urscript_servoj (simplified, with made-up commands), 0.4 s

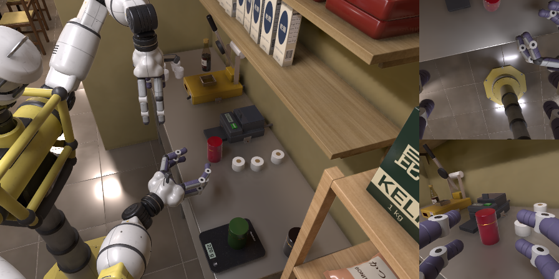R joints 96 24 -117 121 -33 -40 -137, 642 196 140, 48 88 -6, 86 -48 -16, 97, tips 30 -61 234, 29 61 234, -29 61 235, -29 -61 235. L joints -24 135 57 114 -44 93 -22, 472 323 370, 0 1 -100, 20 -98 -1, 202, tips 29 117 235, 29 -117 235, -29 -117 235, -29 117 235. Torso joints 555. Camera 801 -651 1123, -8 71 -70, 99 11 0
right: servoj([1.6800, 0.4106, -2.0432, 2.1037, -0.5778, -0.7014, -2.3871])
right: rq_move(133)
right: set_thumb([0.030, -0.061, 0.234])
right: set_index([0.029, 0.061, 0.234])
right: set_middle([-0.029, 0.061, 0.235])
right: set_ring([-0.029, -0.061, 0.235])
left: servoj([-0.4133, 2.3485, 1.0028, 1.9962, -0.7651, 1.6161, -0.3837])
left: rq_move(0)
left: set_thumb([0.029, 0.117, 0.235])
left: set_index([0.029, -0.117, 0.235])
left: set_middle([-0.029, -0.117, 0.235])
left: set_ring([-0.029, 0.117, 0.235])
set_torso([0.555])

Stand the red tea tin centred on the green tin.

right: servoj([1.7883, 0.2074, -2.1108, 1.9929, -0.3534, -0.7164, -2.5330])
right: rq_move(132)
right: set_thumb([0.030, -0.062, 0.234])
right: set_middle([-0.029, 0.062, 0.235])
right: set_ring([-0.029, -0.062, 0.235])
left: servoj([-0.4108, 2.3455, 1.0051, 1.9948, -0.7623, 1.6152, -0.3839])
set_torso([0.552])
